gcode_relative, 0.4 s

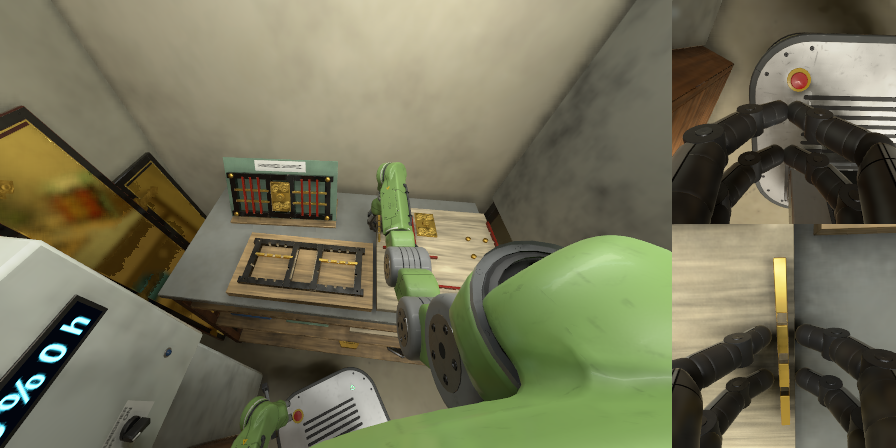R 563 -409 799, 0 0 -100, 49 87 0, 16, tips 18 -16 147, 18 16 147, -18 16 147, -18 -16 147. L 159 157 492, 0 0 -100, 0 -100 0, 0, tips 18 9 146, 18 -4 146, -18 -6 146, -18 7 146. Base. Head -22 50. Camera 103 -30 1500, 59 -24 -77, -38 -92 0

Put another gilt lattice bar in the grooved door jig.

T1 G91 G1 X-0.2 Y-0.3 Z-1.7 A0.0 B0.0 C0.0 S0.0
T1 M100 (thumb) 0.0 6.2 0.0
T1 M100 (index) 0.0 -5.7 0.1
T1 M100 (middle) 0.0 -6.6 0.1
T1 M100 (ring) 0.0 5.6 0.0
